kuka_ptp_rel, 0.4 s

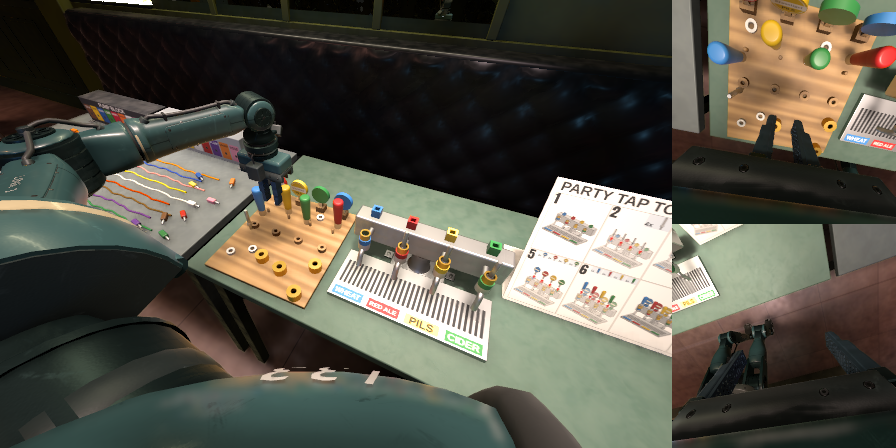R joints 9 111 12 121 -61 97 -147, 309 -368 384, 0 0 -100, 0 -100 0, 110. L joints 66 71 -70 90 82 -88 24, 453 443 166, 0 0 -100, 11 -99 0, 23. Torso joints 436. Base. Head 32 45. Camera 98 43 586, 60 37 -71, 52 -85 0

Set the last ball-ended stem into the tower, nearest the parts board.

L: PTP_REL {A1 -2.67, A2 3.06, A3 -1.40, A4 -11.22, A5 2.05, A6 5.55, A7 -13.88}
